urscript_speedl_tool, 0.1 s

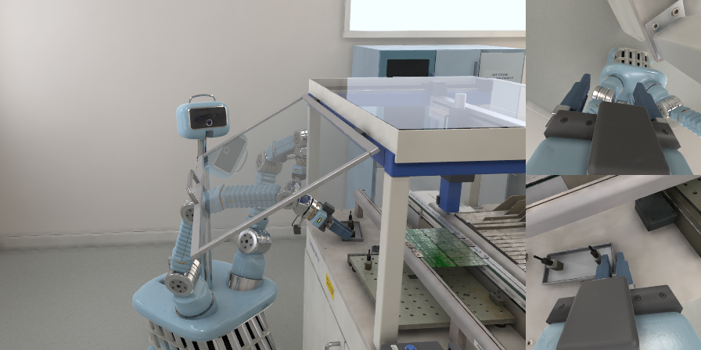R 265 649 1563, 83 56 -7, -8 0 -100, 15. L 156 643 1937, 0 100 0, -63 0 -77, 80. Camera 1506, 0 28 96, 100 0 0

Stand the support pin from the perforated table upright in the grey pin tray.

speedl(in_tool([0.030, 0.011, -0.132, 0.00, 0.00, 0.00]), a=5) # right
rq_move(215) # right
speedl(in_tool([-0.053, 0.199, 0.050, 0.12, 0.21, -0.14]), a=5) # left
rq_move(96) # left
